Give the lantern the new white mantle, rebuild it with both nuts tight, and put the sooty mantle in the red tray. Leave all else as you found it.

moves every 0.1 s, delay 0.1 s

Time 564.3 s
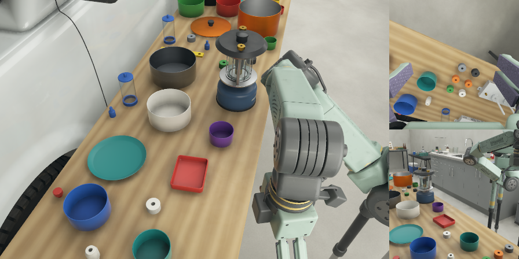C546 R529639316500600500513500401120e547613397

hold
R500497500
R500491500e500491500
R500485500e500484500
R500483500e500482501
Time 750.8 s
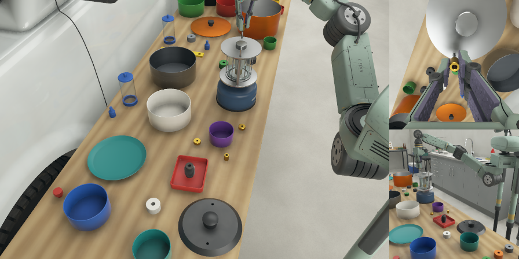C546 R537643516500600500402500480013e599617460

R500518500
R500521501
R500516500
R500509500
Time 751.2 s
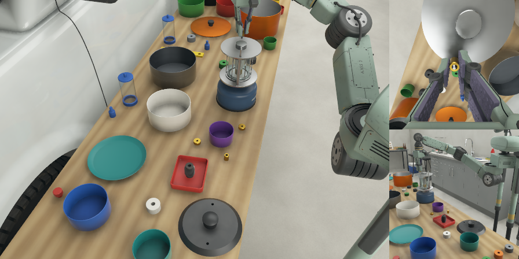C546 R537648516500600500402500480013e601619461

R500505500500500500516
hold
hold
hold
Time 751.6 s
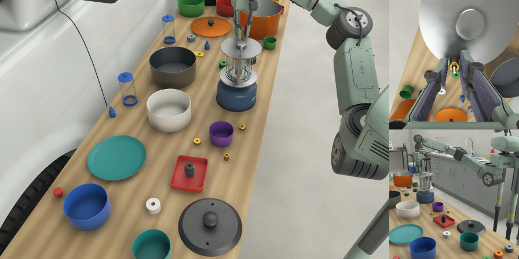C546 R537651516500600500402500480019e602620461

hold
hold
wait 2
R500482500
R500466500
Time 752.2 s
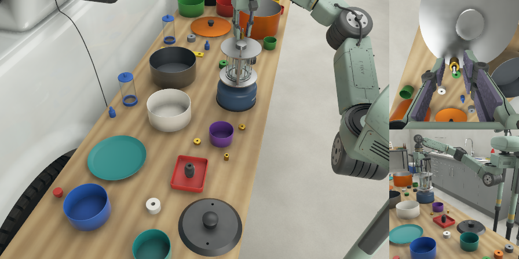C546 R537651516500600500402500480029e602620461

R500461497
R499473493
R497485481
R495496466
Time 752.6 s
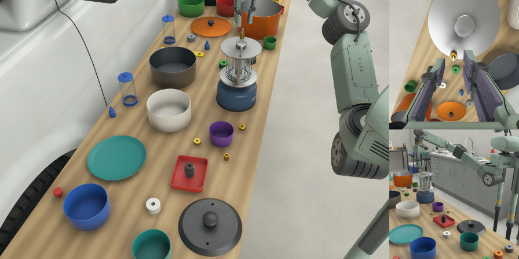C546 R537637514500600500402500480029e597615459

R493503453
R492506444e529495493
R491509442e525495492
R491512441
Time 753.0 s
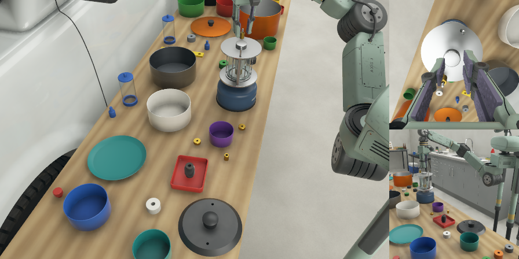C546 R534638494500600501402500480029e607612457

R491519445
R492527449
R493535452
R493540454
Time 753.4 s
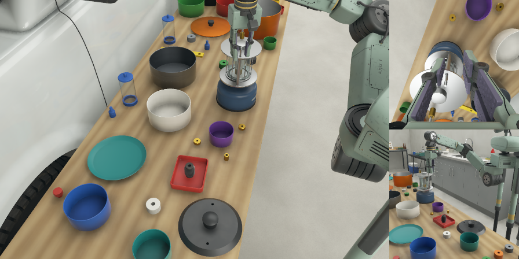C546 R531647472500600501402500480029e615612455

R493541457e505517508
R492542457e501523512
R491542456e495521512
R490541457
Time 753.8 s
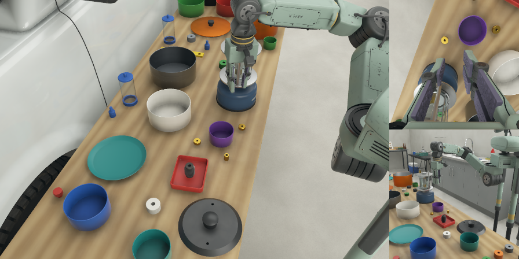C546 R528664454500600500402500480029e617618458

R490540458
R489541457
R489542459e478518511
R489542462e474527514
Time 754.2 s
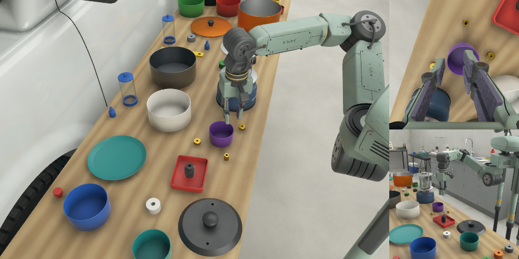C546 R524681437500600500402500480029e612623461

R491542469e476526512
R493540477
R496532486
R498522492
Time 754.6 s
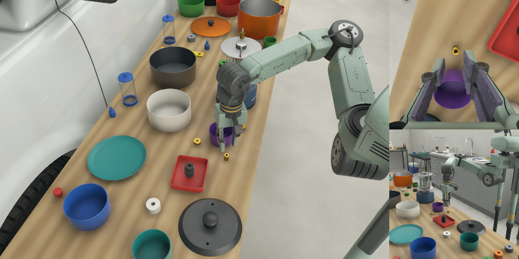C546 R521698425500600500402500480029e602632465

R500512497
hold
hold
hold
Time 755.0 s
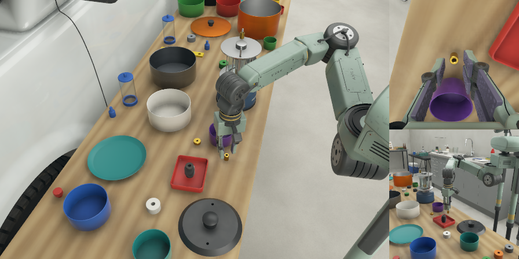C546 R520702424500600500402500480029e600634466

R500509500
R500518500
R500518500
R500510500
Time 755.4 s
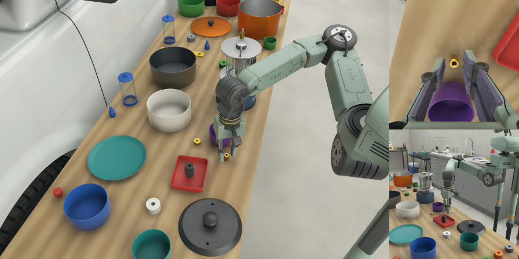C546 R520707424500600500402500480029e600636467

hold
R500501500
hold
R500500500500500500481
R500501500
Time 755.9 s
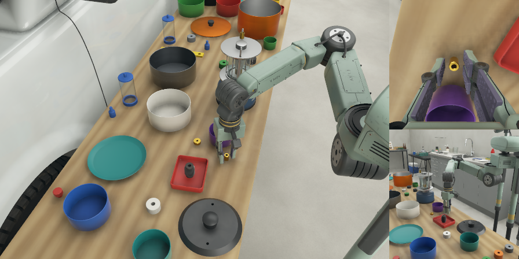C546 R520708424500600500402500480029e599637467

hold
hold
hold
hold
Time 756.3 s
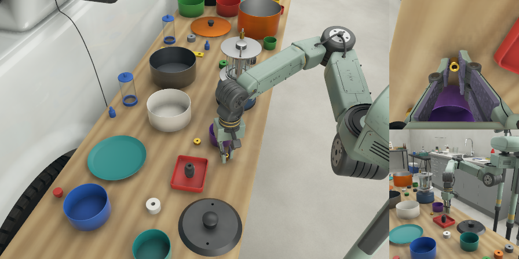C546 R520709424500600500402500480014e599637467

R500500500500500500496
hold
hold
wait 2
R500487500
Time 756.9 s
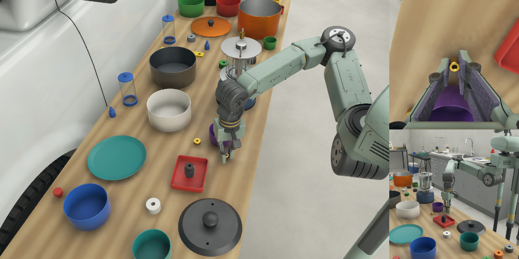C546 R520709424500600500402500480013e599637467

R501473501
R502460507
R503453515
R504452524
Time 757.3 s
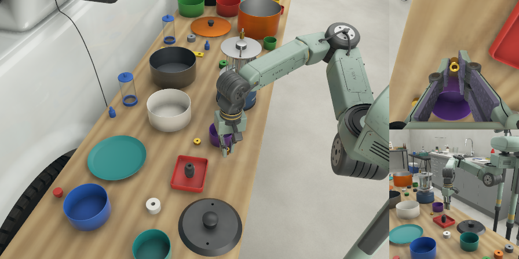C546 R521699425500600500402500480013e601633466

R507454531
R508459536
R508460540
R508461540
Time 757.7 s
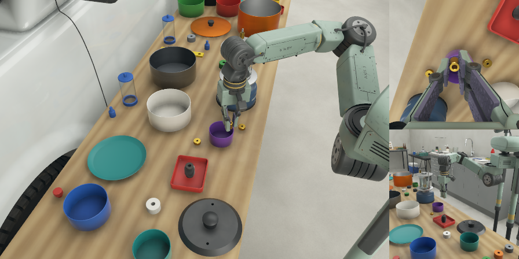C546 R523680437500600500402500480013e609628463

R508461540
R508462539
R508462540
R509461540
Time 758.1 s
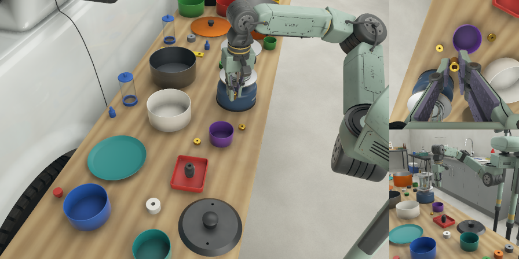C546 R526664453500600499402500480013e614625461

R509461539
R508462539
R507464538
R507470537
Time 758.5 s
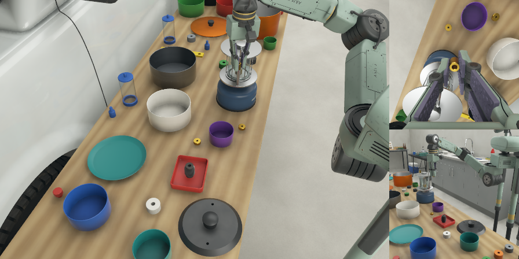C546 R530648469500600499402500480013e613620459

R507478533
R506488528
R503497520
R502501511
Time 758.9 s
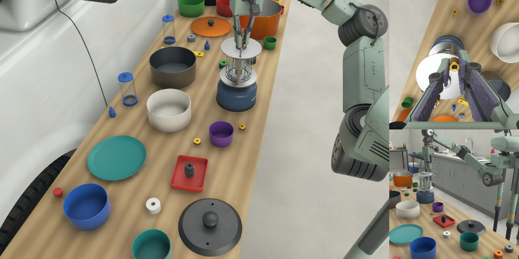C546 R533638482500600499402500480013e610617459

R501501504501500500500
R500500500
hold
hold
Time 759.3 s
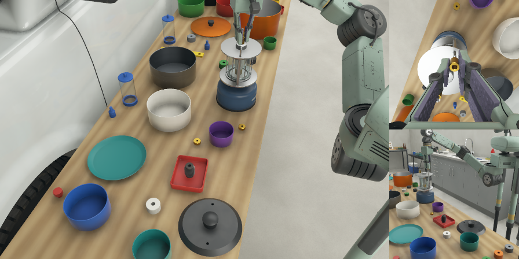C546 R533638486500600500402500480013e609618459

R500500500
R500502500
R500506500
R500510501
R500510501
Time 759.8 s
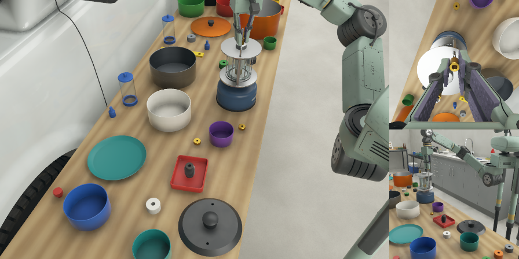C546 R533639486500600500402500480013e610618459

R500507500
hold
R500501500
hold
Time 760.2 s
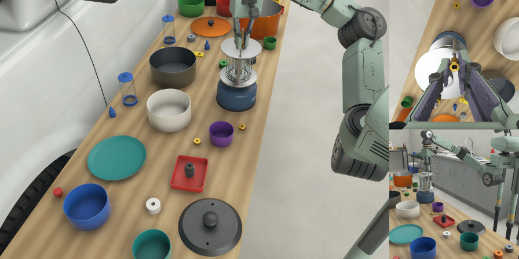C546 R533642486500600500402500480013e611620460

hold
R500509500
R500518499
R500521500e507507502
R500516500
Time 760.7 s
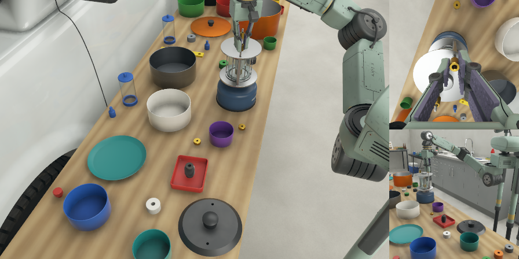C546 R533646486500600500402500480013e612621460

R500509500
R500505500500500500516
hold
hold
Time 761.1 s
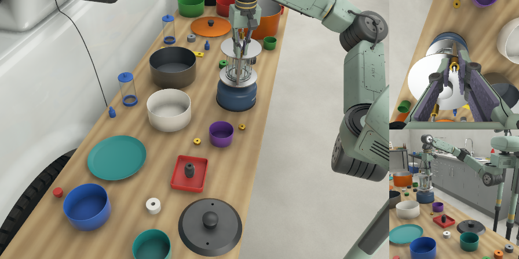C546 R533651486500600500402500480014e613623461

R500500500
hold
hold
hold
hold
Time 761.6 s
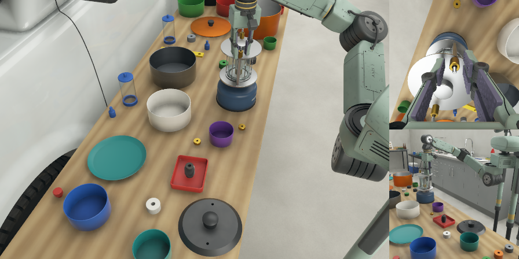C546 R533651486500600500402500480029e613623461

R500482500
R500466500500500500531
R500463498
R499474494
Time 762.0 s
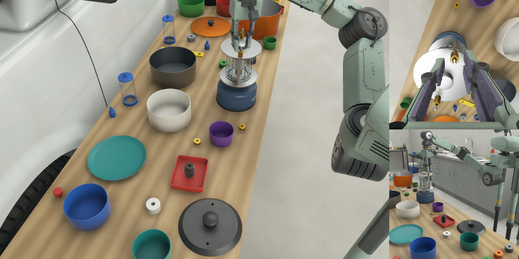C546 R533642486500600500402500480033e611620460

R496490484
R493505472
R490516461
R489522454
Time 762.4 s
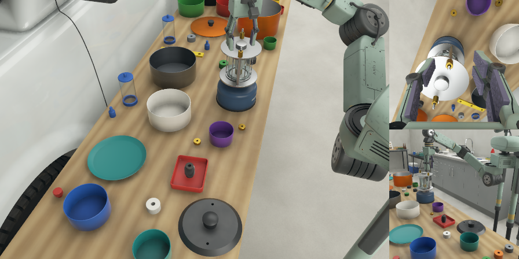C546 R531640478500600501402500480060e610617458

R488525450
R488525450
R488525450e498501501
R488525450e495498500
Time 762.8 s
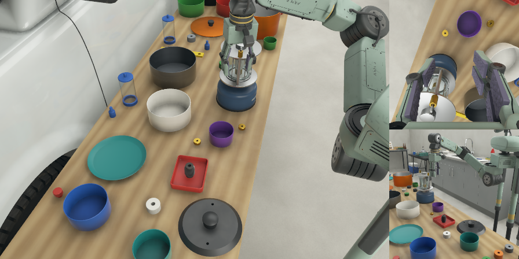C546 R526649458500600501402500480060e612618459

R488525449
R487525449
R488525450
R488526450e476507507
